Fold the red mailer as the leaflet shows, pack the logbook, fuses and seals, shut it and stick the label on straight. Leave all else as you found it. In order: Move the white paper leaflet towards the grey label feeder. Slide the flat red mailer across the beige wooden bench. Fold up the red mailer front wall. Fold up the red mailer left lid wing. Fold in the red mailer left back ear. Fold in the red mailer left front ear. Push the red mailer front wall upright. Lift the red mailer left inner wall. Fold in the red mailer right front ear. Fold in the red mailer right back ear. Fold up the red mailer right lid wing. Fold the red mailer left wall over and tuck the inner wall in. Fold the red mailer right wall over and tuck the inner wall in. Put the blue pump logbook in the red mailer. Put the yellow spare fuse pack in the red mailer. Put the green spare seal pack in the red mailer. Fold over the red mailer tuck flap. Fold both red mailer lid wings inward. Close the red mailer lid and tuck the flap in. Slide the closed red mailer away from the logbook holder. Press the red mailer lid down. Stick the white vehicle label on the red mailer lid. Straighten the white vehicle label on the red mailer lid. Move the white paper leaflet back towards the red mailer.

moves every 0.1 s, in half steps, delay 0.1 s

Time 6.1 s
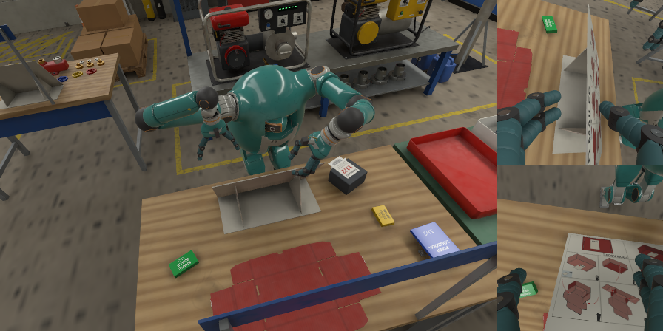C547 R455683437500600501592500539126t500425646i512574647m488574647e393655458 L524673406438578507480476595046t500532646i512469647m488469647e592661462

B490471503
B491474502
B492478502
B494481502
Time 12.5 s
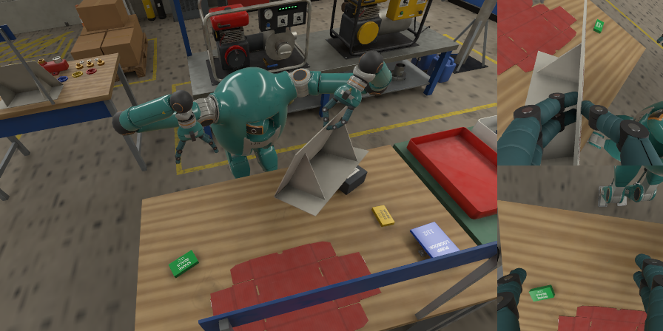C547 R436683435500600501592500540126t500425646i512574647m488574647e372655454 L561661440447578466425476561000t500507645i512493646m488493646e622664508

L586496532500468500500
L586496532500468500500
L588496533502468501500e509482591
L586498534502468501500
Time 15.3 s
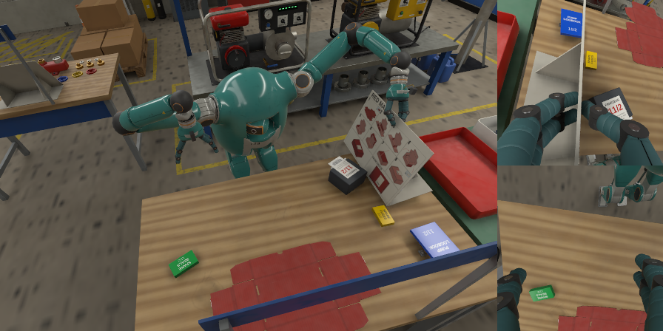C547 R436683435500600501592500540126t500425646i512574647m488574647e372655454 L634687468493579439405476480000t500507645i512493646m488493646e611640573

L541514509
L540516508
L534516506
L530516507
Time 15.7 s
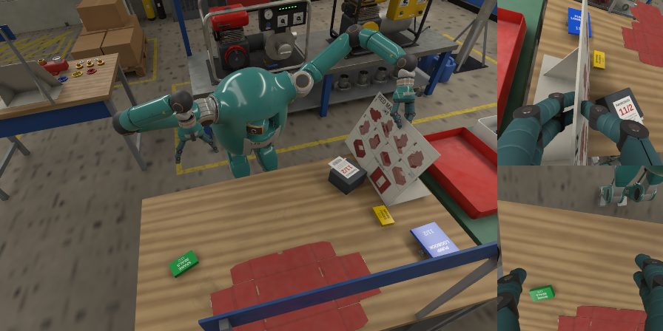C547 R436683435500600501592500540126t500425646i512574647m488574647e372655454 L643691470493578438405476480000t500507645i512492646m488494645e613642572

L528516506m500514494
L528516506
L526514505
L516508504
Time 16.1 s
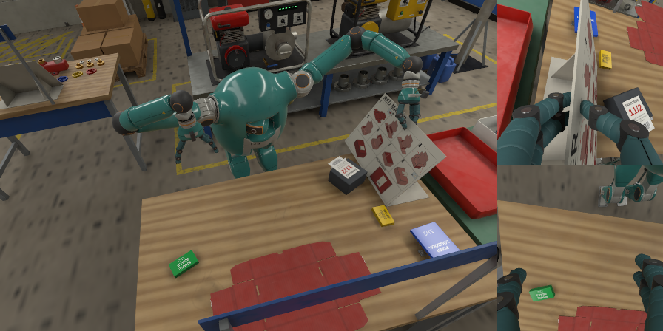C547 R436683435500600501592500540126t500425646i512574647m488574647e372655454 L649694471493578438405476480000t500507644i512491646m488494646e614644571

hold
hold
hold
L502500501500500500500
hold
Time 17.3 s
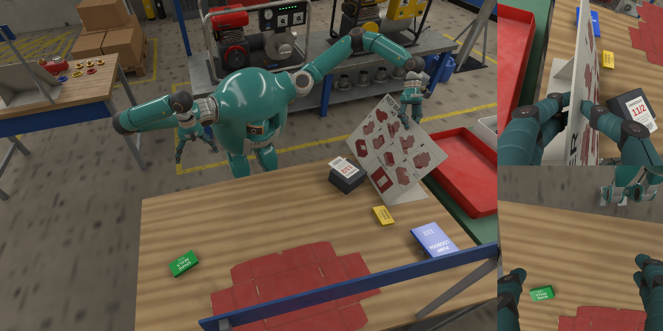C547 R436683435500600501592500540126t500425646i512574647m488574647e372655454 L651694471493578438405475480000t500509645i512489647m488493646e615644570

Lt500503500i500497500m500497500
Lt500510500i500492500m500490500
Lt500518501i500484500m500482501
Li500487500
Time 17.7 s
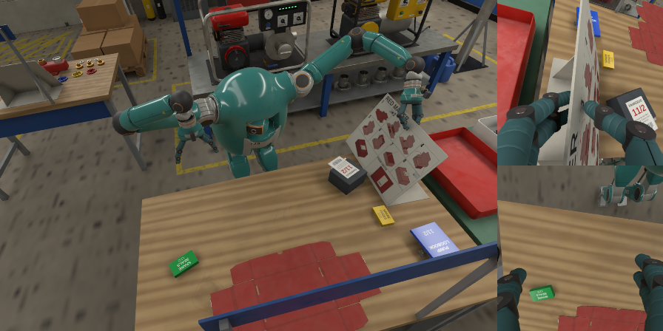C547 R436683435500600501592500540126t500425646i512574647m488574647e372655454 L651694471493578438405476480014t500516645i512484647m488486646e615644570

hold
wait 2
Li500499500
hold
hold
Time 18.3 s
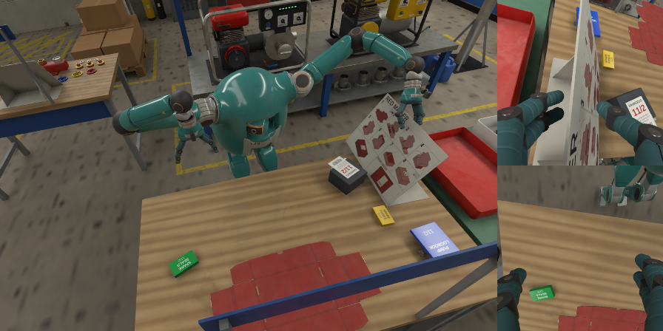C547 R436683435500600501592500540126t500425646i512574647m488574647e372655454 L651694471493578438405476480039t500529646i512472647m488473647e615644570

hold
Rt500506500i500494500m500494500 L509474503t500503500i500498500m500497500
Rt500512500i500488500m500488500 L519448507
Rt500511500i500489500m500489500 L522438504501500498500t500502500
Rt500509499i500490499m500490499 L515444493
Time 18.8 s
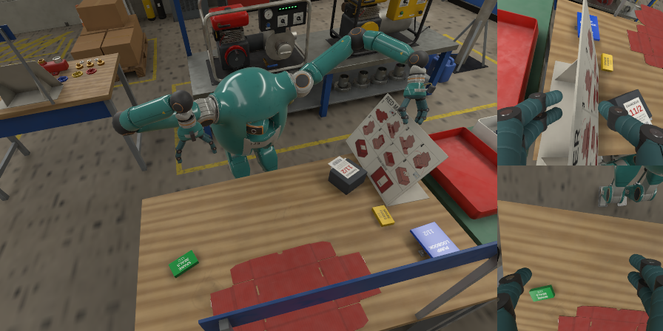C547 R436683435500600501592500540113t500434646i512564647m488564647e372655454 L653687472493578438405476480043t500531646i512471647m488470647e615644570

Rt500507500i500489500m500489500 L506456466501498498500
Rt500506500i500489500m500489500 L498470442499496497500
Rt500506500i500488500m500488500 L492474418498494495500
Rt500507500i500489500m500489500 L490472407496494492500
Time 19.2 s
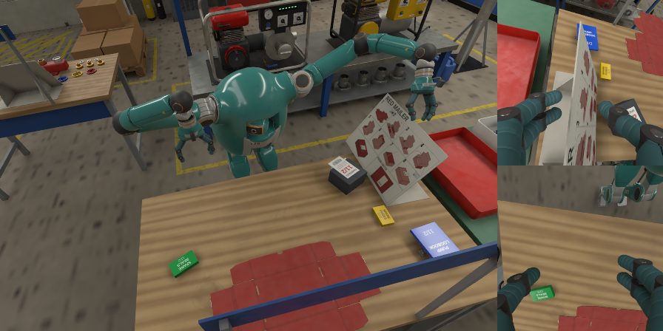C547 R436683435500600501592500540091t500443646i512551647m488551647e372655454 L655679464495578438405478479044t500531646i512470647m488470647e619648564

Rt500507500i500489500m500489500 L488470400496494492500
Rt500508500i500488500m500488500 L488470400496494494500
Rt500509500i500488500m500488500 L489470398494494493500e516528393
Rt500509500i500495500m500495500 L488470400495494492500
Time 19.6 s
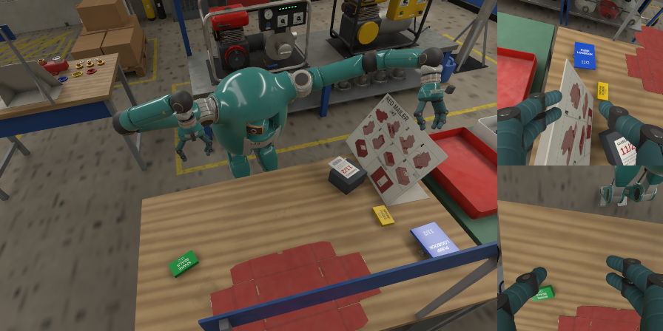C547 R437683435499600501592500540068t500452646i512537647m488537647e372655454 L652672442501577436405481476044t500531646i512470647m488470647e627660545

Rt500509500i500495500m500495500 L485470401496494492500
Rt500511500i500496500m500496500 L484476400496494492500
Rt500502499i500497499m500497499 L473496405496494492500
Rt500509498i500491498m500491498 L460514411495494492500
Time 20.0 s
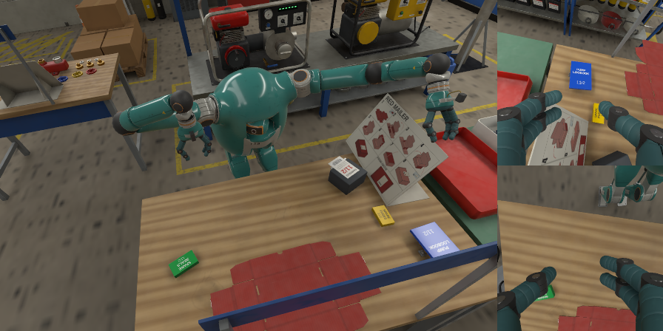C547 R436683435499600501592500540050t500464646i512531647m488531647e372655454 L649667420508575435405486472044t500531646i512470647m488470647e626662522

Rt500502500i500499500m500499500 L449536426494494493500
Rt500509499i500495499m500495499 L440554437496494494500
Rt500501501i500503501m500503501 L437564445496496494500
L434566448496496492500
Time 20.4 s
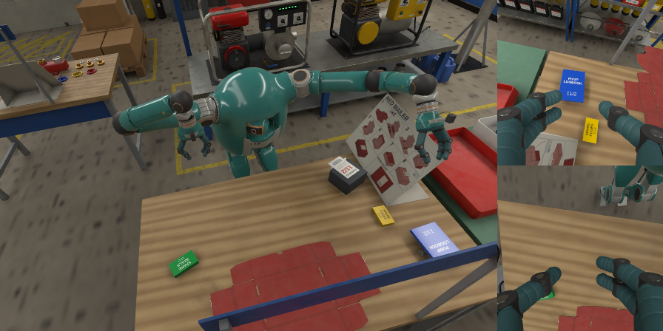C547 R436683435499600501592500540039t500470645i512526646m488526646e372655454 L638676405515573433406490468044t500531646i512470647m488470647e624665511

L434566448496494492500
L434566448496494494500
L434564448496496494500
L436566449496496494500
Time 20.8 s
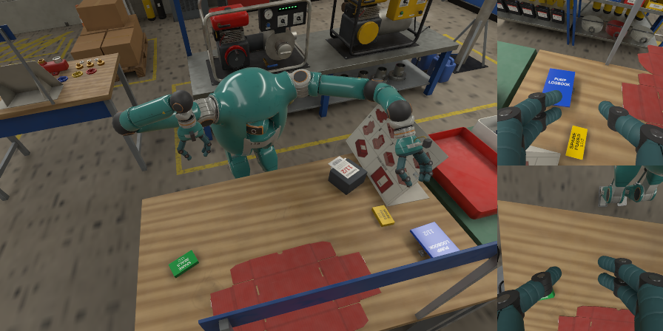C547 R436683435500600501592500540044t500469646i512529647m488529647e372655454 L624690393521570432407494465044t500531646i512470647m488470647e622672504

L436566449496496494500
L436566449498494495500
L434564448498494495500
L439560452496496494500
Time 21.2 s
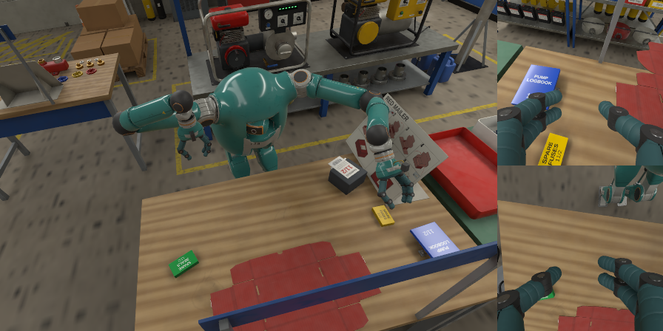C547 R436683435499600501592500540044t500469646i512529647m488529647e372655454 L610704382526568431408497461044t500531646i512470647m488470647e616679494

L462536471
L486514491
hold
hold
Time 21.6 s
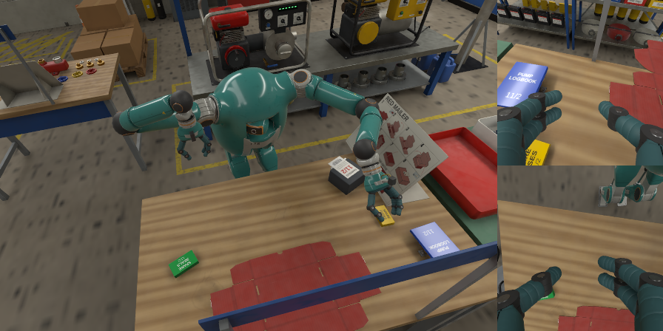C547 R436683435500600501592500540044t500469646i512529647m488529647e372655454 L603711377529566430408498460044t500531646i512470647m488470647e611683487

hold
hold
R501500496501500498500
R503502491500502494500
R505504487499504491500
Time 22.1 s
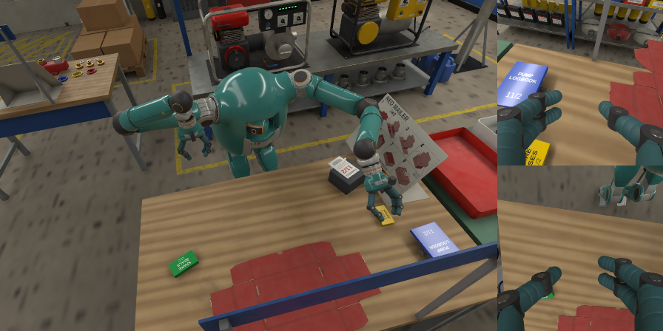C547 R437684434502600501592498539044t500469646i512529647m488529647e372656454 L603711377529566430408498460044t500531646i512470647m488470647e611683487

R506504483500504489500
R510504478500504487500
R512504473499506485500e498516495
R512506468500506483500e496522494
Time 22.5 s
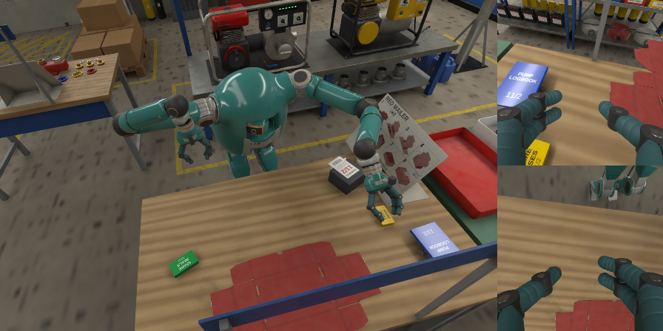C547 R439684430509600501593491536044t500469646i512529647m488529647e371657455 L603711377529566430408498460044t500531646i512470647m488470647e611683487

R514506462499506480500e495522496
R516508457498508478500e495524496
R518508451498508476500e496528494
R518510447498508476500e497532490
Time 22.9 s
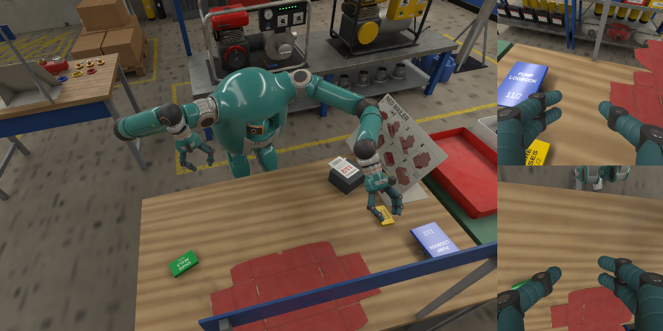C547 R442686422525597499592477532044t500469646i512529647m488529647e370662454 L603710377529566430408498460044t500531646i512470647m488470647e611683487

R519514443496508475500e501538485
R523514438494508475500e504534484
R527518433497508473500e504538482
R530516430495508473500e507534481
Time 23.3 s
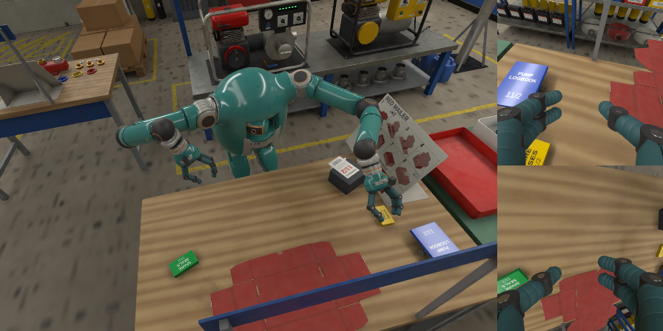C547 R448689409542591495588461527044t500469646i512529647m488529647e370669451 L603711377529566430408498460044t500531646i512470647m488470647e611683487

R531520428494506475500e512540474
R536524426494506476500e517540470 Le500498500
R541526423493506478500e523538466
R545528425492506480500
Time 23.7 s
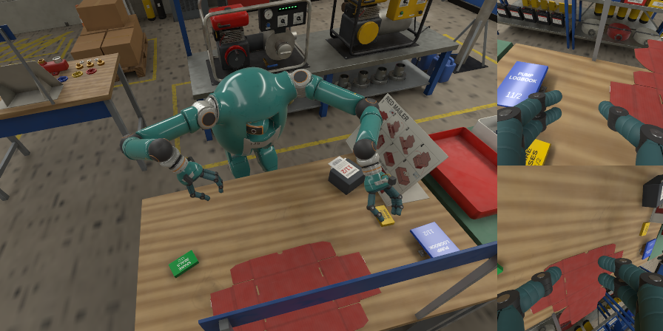C547 R457694391559580490580445524044t500469646i512529647m488529647e374678444 L603711377529566430408498460044t500531646i512470647m488470647e611683487

R551530425492504482500
R557532427491504484500e533528463
R560532430490502486500e535520464
R562532436487500489500e537516464
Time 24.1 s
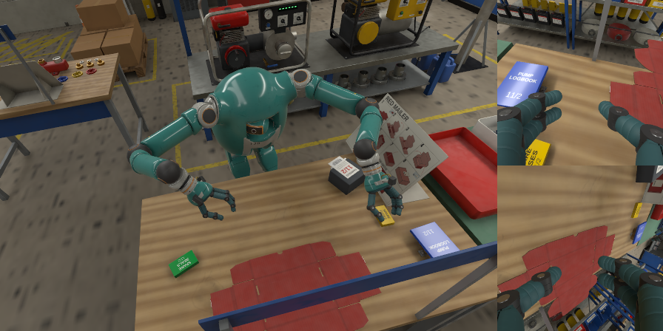C547 R468700377567573484574438526044t500469646i512529647m488529647e380683438 L603711377529566430408498460044t500531646i512470647m488470647e611683487

R568532438486500491500e542512462
R571530441485500494500e544506463
R571526447484498496500e545504465
R569524453484498498500e547498466
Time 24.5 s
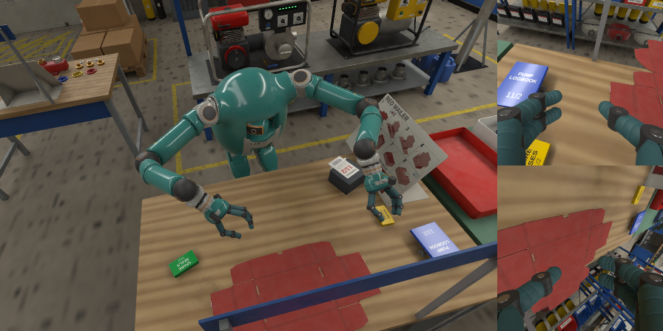C547 R483707364571567478570437533044t500469646i512529647m488529647e389685429 L603711377529566430408498460044t500531646i512470647m488470647e611683487

R570520455480496501500e549490467
R568518459480496503500e550488467
R564514464480496503500e546486472
R559510466479496505500e542482477
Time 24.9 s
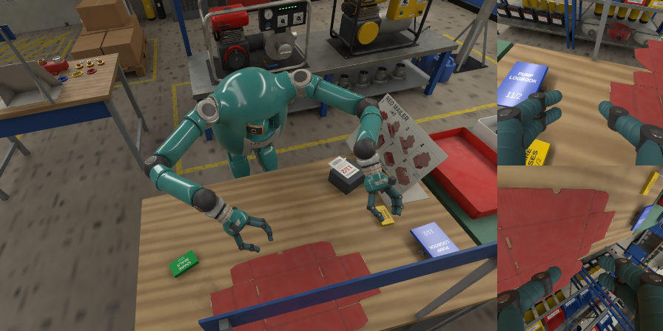C547 R498711355571565472569443544044t500469646i512529647m488529647e400684422 L603711377529566430408498460044t500531646i512470647m488470647e611683487

R553506471478494507500e542480479
R550502474478494507500e539478482
R545500476479494505500e535478485
R540496479481496506500e532478488
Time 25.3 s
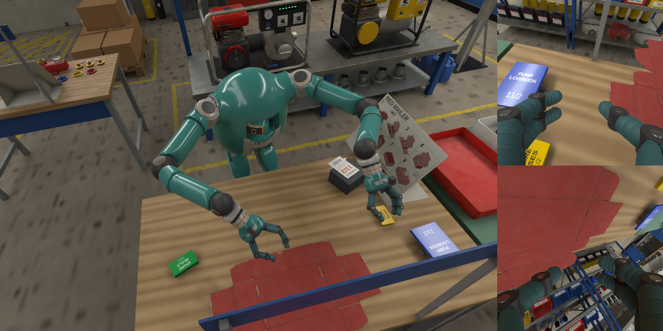C547 R510712349570563465569454556044t500469646i512529647m488529647e409680417 L603711377529566430408498460044t500531646i512470647m488470647e611683487

R535494481481496506500e529480490
R530494483483496506500e527482491
R525494486485496505500e524482492
R519492488488496504500e522484493
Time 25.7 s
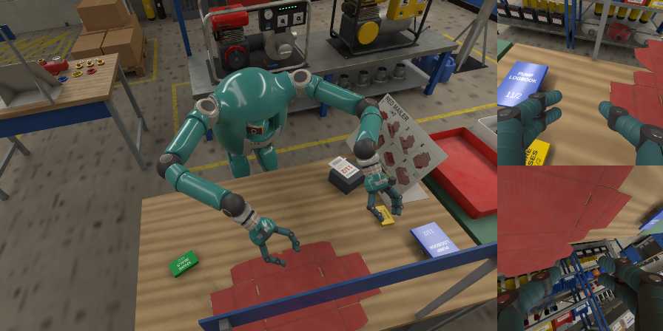C547 R517711345568560459569465564044t500469646i512529647m488529647e416676414 L603711377529566430408498460044t500531646i512470647m488470647e611683487

R514494490490498505500e517488495
R511494493492500504500e511490498
R506498496e507494498
R503498497498498499500
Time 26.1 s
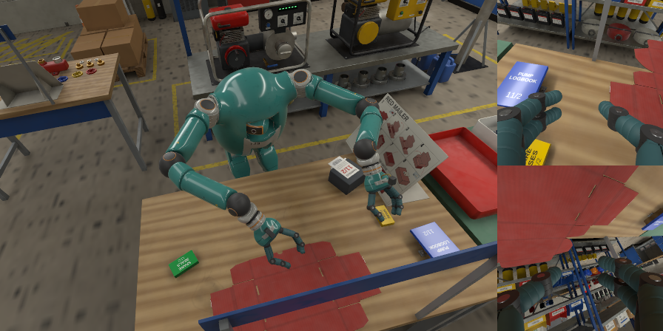C547 R520710343567559456569471567044t500469646i512529647m488529647e420673413 L603711377529566430408498460044t500531646i512470647m488470647e611683487

hold
hold
hold
hold
B504497494
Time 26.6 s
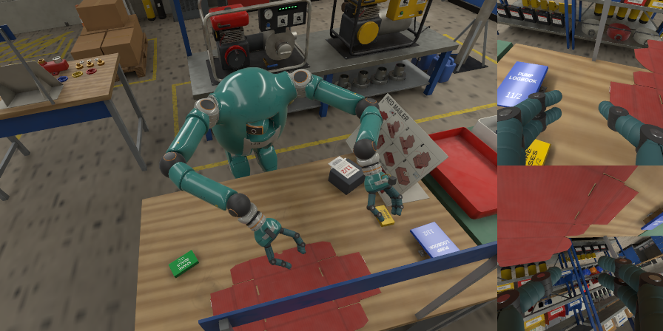C547 R520710343568559457568471568044t500469646i512529647m488529647e420673413 L603711377529566430408498460044t500531646i512470647m488470647e611683487

B515491479
B529483461
B539476448
B542474444
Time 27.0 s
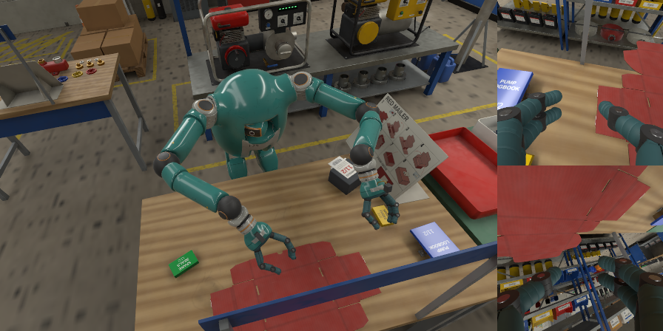C547 R508709335565559452572472564044t500469646i512529647m488529647e412673410 L593710365524565428406498466044t500531646i512470647m488470647e607683473

B536478451
B525485465
B511493485
hold
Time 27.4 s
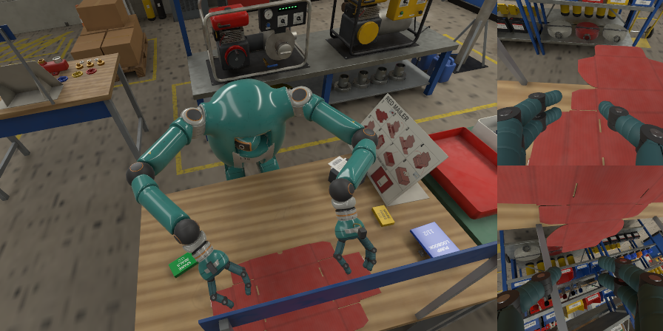C547 R476711314558559444580471552044t500469646i512529647m488529647e392673405 L564711331514566426402499480044t500531646i512470647m488470647e594683438

hold
hold
hold
hold
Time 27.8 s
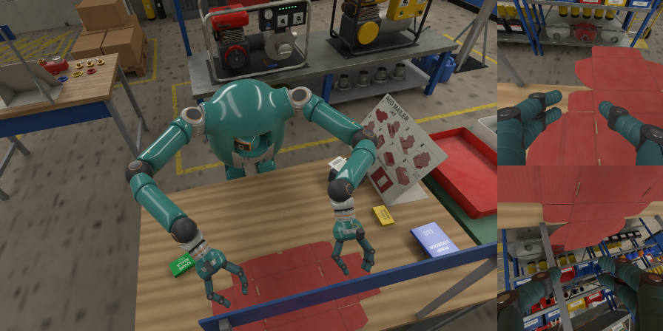C547 R476710315558559444580471552044t500469646i512529647m488529647e392673404 L564710332514566426402498480044t500531646i512470647m488470647e594683438

hold
hold
hold
hold
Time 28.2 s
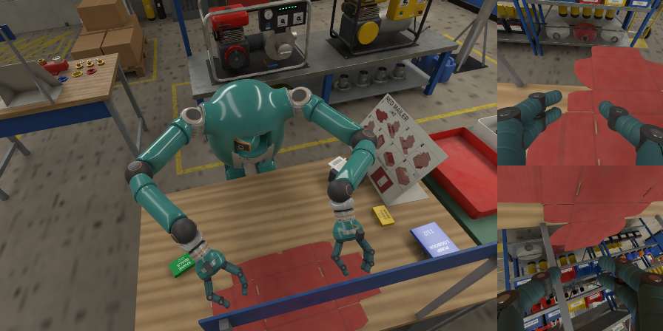C547 R476710315558559444580471552044t500469646i512529647m488529647e392673404 L564711332514566426402498480044t500531646i512470647m488470647e594683438

R500502500 L500502500
R500516500e499530497 L500516500e501514498
R500536500502500501500e498568493 L500536500502500501500e504534495
R500554500e497590490 L500552500e507552492
R501556498502500501500e497592490 L501554498e507558492
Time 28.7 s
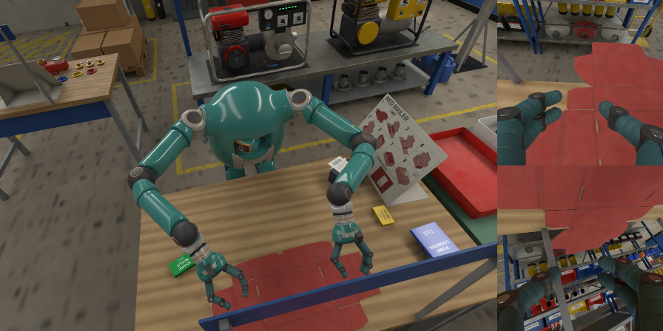C547 R476718315557560444580471552044t500469646i512529647m488529647e391685403 L564718332514567427402498480044t500531646i512470647m488470647e595690437

R502548501e498584493 L500546500e507556494
R502542501e500574496 L500540500e507550494
R500536500e498564495 L500534500e504546495
R500536500e500560496 L500536500e504546495
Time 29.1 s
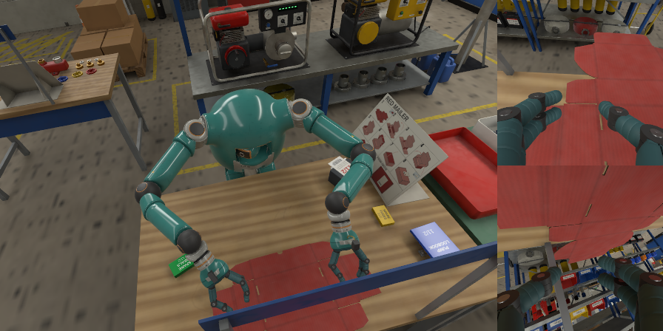C547 R476726315558560445580471552044t500469646i512529647m488529647e391698402 L564727332514567427402498480044t500531646i512470647m488470647e596699436

R500536500e500560496 L500534500e504544495
R500536500498500499500e501562496 L500534500e504544495
R500532500e501562496 L500532500e504544495
R500524500e504558495 L500524500498500499500e504540495
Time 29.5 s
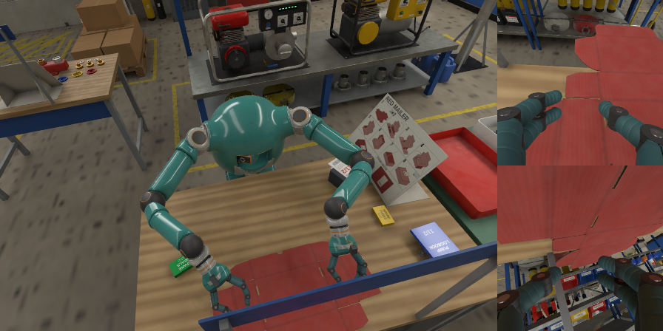C547 R476734315558560444580471552044t500469646i512529647m488529647e391711401 L564735332514567427402498480044t500531646i512470647m488470647e597709435

R502510501e506540496 Le503524497
R502498501e504518500 L500498500
hold
hold
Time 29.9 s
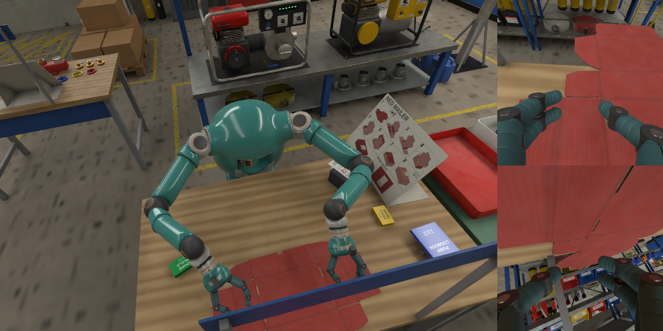C547 R476735315558559444580471552044t500469646i512529647m488529647e392720400 L564736331514566426402498480044t500531646i512470647m488470647e598714435

R500506500500500500500 L500506500
R500502500
hold
hold
hold
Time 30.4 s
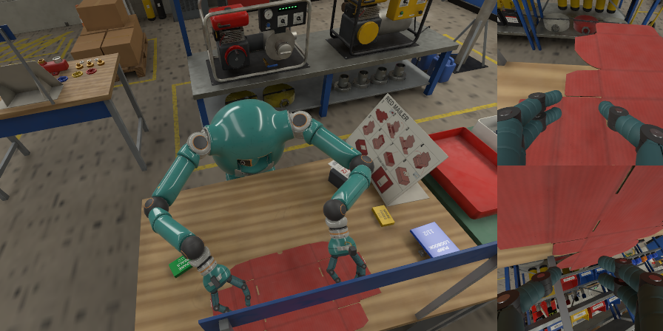C547 R476736315558559444580471552044t500469646i512529647m488529647e392720401 L564736332514566426402498480044t500531646i512470647m488470647e597714435

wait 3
Le504484501
Le508464503
Le511452506
Le506452502
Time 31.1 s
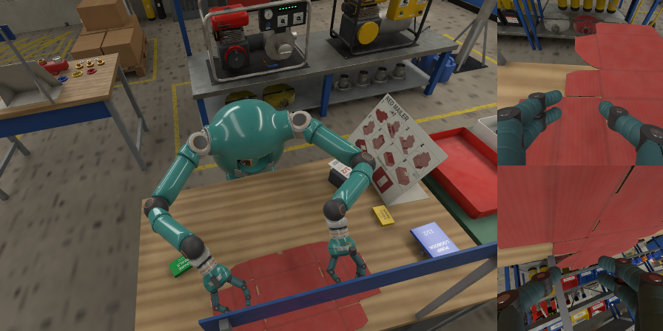C547 R476736315558559444580471552044t500469646i512529647m488529647e392720401 L564736332514566426402498480044t500531646i512470647m488470647e599707435

L498500499e502452501
Le501454503
Le500454504
Le496452500
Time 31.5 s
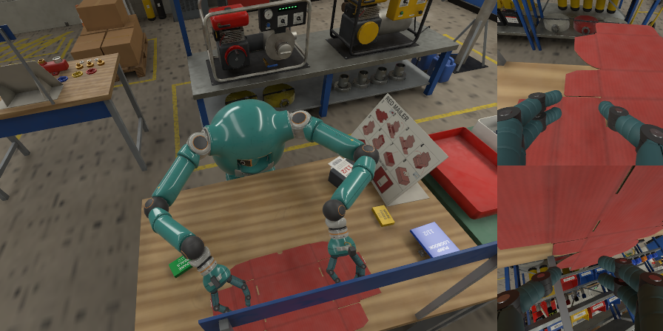C547 R476736315558559444580471552044t500469646i512529647m488529647e392720400 L564736331514566426402498480044t500531646i512470647m488470647e599700435

Le495450502
Re497496501 L499502502e493454502
Le494460504
hold
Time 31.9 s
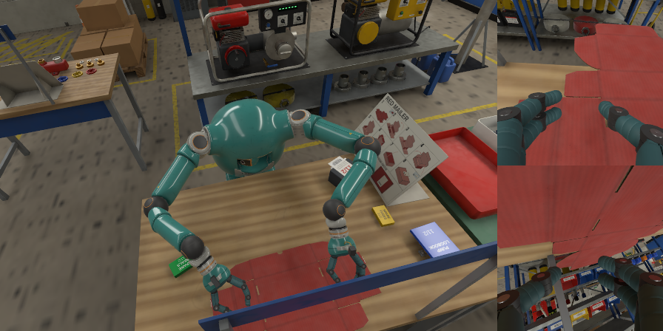C547 R476736315558559444580471552044t500469646i512529647m488529647e392719401 L564737332514566426402498480044t500531646i512470647m488470647e598689436

hold
hold
hold
hold
Re496490499
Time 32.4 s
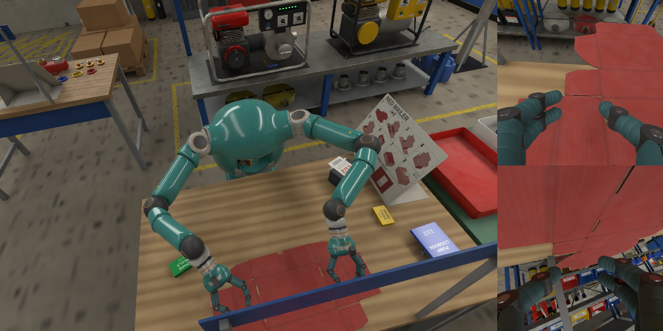C547 R476736315558559444580471552044t500469646i512529647m488529647e392719401 L564736332514566426402498480044t500531646i512470647m488470647e597687436

Re489474500
Re484460503
R498496499e487456501
Re492454499
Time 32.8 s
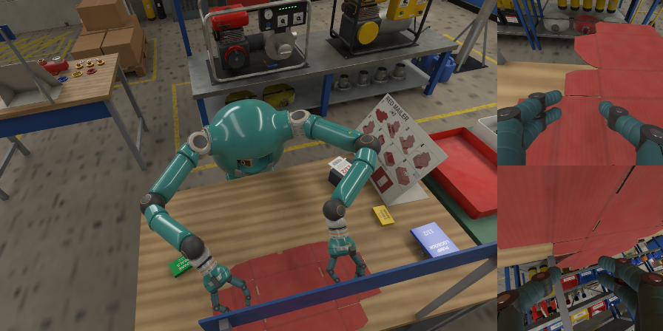C547 R476736315558559444580471552044t500469646i512529647m488529647e390714401 L564736332514566426402498480044t500531646i512470647m488470647e597687436

Re493460502
Re496458500
R500500500e494458504
Re497462503
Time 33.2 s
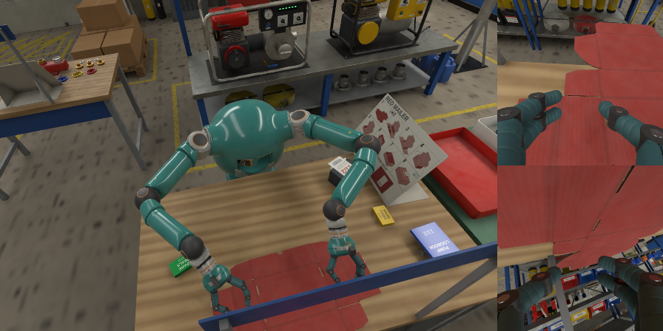C547 R476736315558559444580471552044t500469646i512529647m488529647e389705401 L564737332514566426402498480044t500531646i512470647m488470647e597687436

R501498498498500499500e499464502
R500502500e499474502 Le498494499
hold
hold
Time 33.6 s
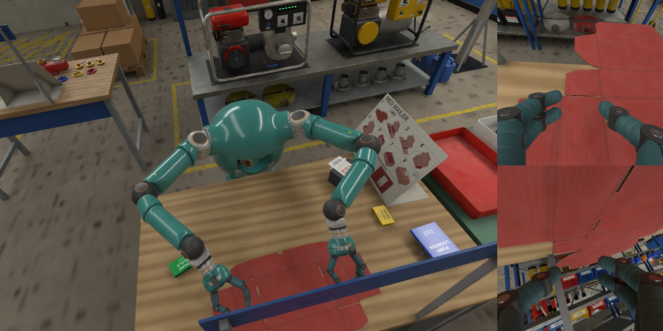C547 R476736315558559444580471552044t500469646i512529647m488529647e388698401 L564736332514566426402498480044t500531646i512470647m488470647e597687436

hold
hold
R511516464 L515516465
R522534429 L529530432500498500500
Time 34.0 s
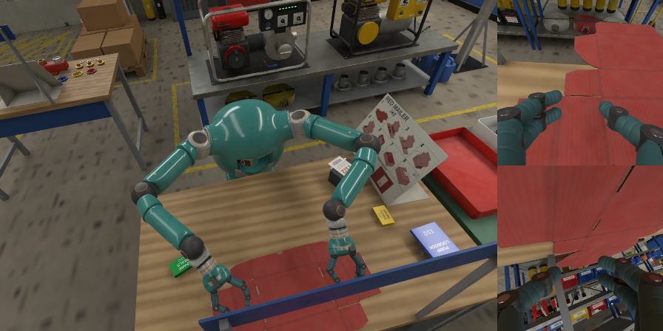C547 R476736314558559444580472552044t500469646i512529647m488529647e388698401 L564737331514566426402498480044t500531646i512470647m488470647e597687436

R527546421502498501500 L530542424
R522544436 L525540439
R512542462 L516538463
R504538482 L506536483
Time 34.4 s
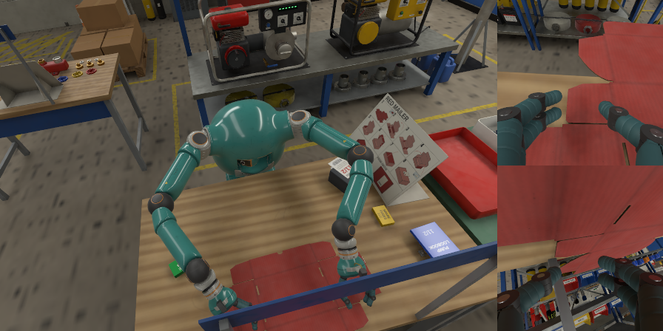C547 R481745299558559445580471553044t500469646i512529647m488529647e403706394 L570745317515566426402498479044t500531646i512470647m488470647e590693429

R500524494 L500522494
hold
hold
hold
hold
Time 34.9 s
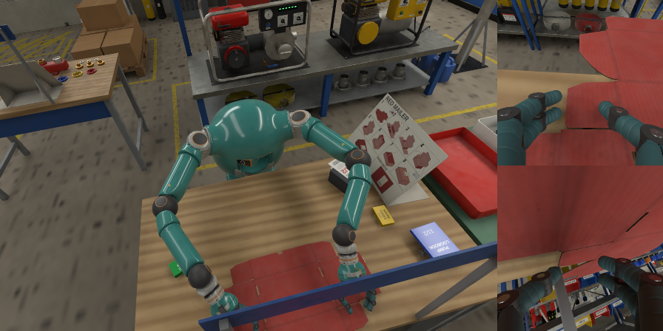C547 R481749298558559444580472553044t500469646i512529647m488529647e406709394 L570749315515566426402498479044t500531646i512470647m488470647e588697427

L500502500
R502502501 L500504500
R502504501
R501504503 L497504501
R500502511 L492506510
